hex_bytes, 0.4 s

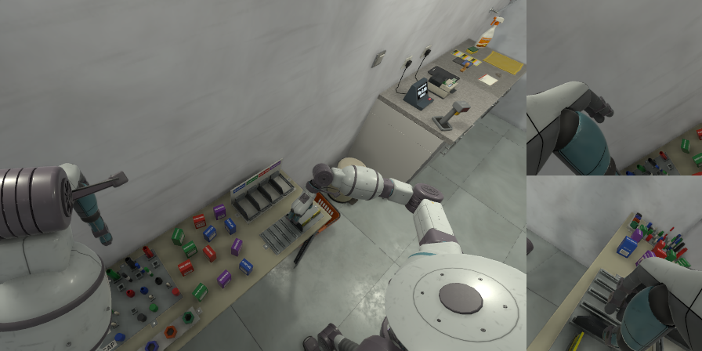R 257 1113 579, 0 100 0, -75 -1 -66, 17, tips 21 39 153, 34 77 155, 9 77 154. L -314 511 261, 0 100 0, 63 0 -78, 119, tips 21 14 152, 30 -130 154, 6 -130 154. Base. Camera 1197, 7 81 59, 100 -8 0

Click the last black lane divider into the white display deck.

7FD805963800800800DA4800800800800800800800800800800800800800800800000800800800800800800800800800800800800
